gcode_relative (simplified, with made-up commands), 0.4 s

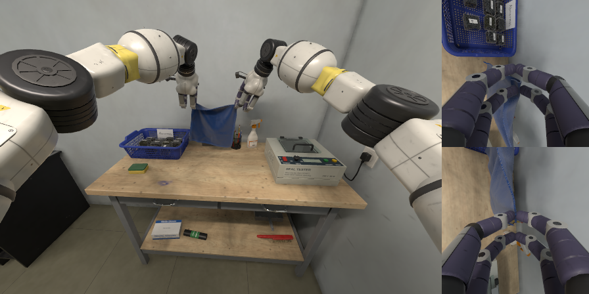R 1086 -147 349, 51 29 -81, 86 -11 50, 0, tips 30 -11 235, 29 13 236, -29 9 234, -29 -9 235. L 1103 175 361, 62 12 -78, 79 -5 61, 0, tips 30 10 235, 29 -9 236, -29 -3 232, -29 23 234. Camera 162 -2 557, 88 -2 -47, -2 -100 0

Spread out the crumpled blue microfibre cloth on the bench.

T2 G91 G1 X0.0 Y0.0 Z0.0 A0.0 B0.0 C0.0 S0.4
